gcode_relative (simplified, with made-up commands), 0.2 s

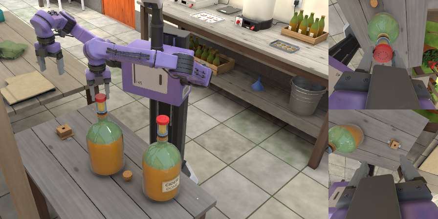R 466 -293 1157, 0 0 -100, 13 -99 0, 80. L 467 -52 1093, 0 0 -100, 65 -76 0, 48. Base. Camera 1377 659 1808, -75 -34 -57, -43 90 2

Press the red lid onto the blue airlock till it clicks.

T2 G91 G1 X0.1 Y-0.2 Z-9.2 A0.0 B0.0 C0.0 S38.0
